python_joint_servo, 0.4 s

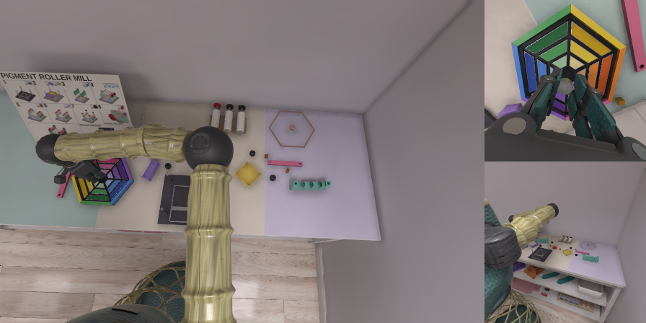R joints 94 -7 73 92 -86 -73 -45, 552 338 87, -1 0 -100, 60 80 -1, 22. Torso joints 688. Base. Camera 364 -211 1000, 36 2 -93, 18 -98 5
arm.servo_j([1.641, -0.126, 1.276, 1.602, -1.499, -1.266, -0.791])
arm.gripper.move(0.022)
torso.move(0.688)
base.move(0.000, 0.000, 0.000)

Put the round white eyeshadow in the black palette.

arm.servo_j([1.608, -0.146, 1.244, 1.576, -1.528, -1.233, -0.790])
arm.gripper.move(0.013)
torso.move(0.689)
